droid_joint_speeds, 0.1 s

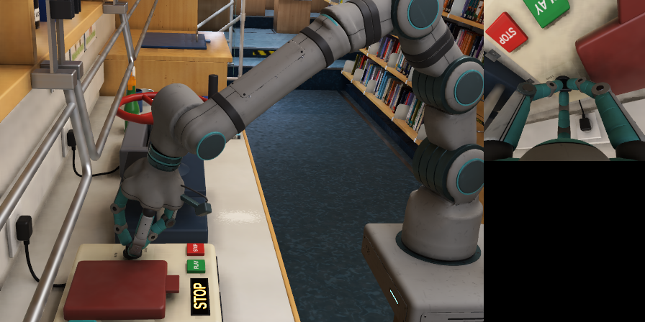R joints -18 13 16 94 -19 44 0, 645 71 101, 29 -14 -95, 84 52 18, 13, tips 0 -14 178, 15 7 179, -16 8 180. Camera 556 1135 663, -9 -93 -35, -100 8 4

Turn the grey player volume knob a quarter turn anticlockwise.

[0.08, -0.12, 0.01, 0.13, 0.21, -0.24, -0.89, 1.00, 0.000, 0.000, 0.000, 0.000, 0.000, 0.000, 0.000, 0.000, 0.000]
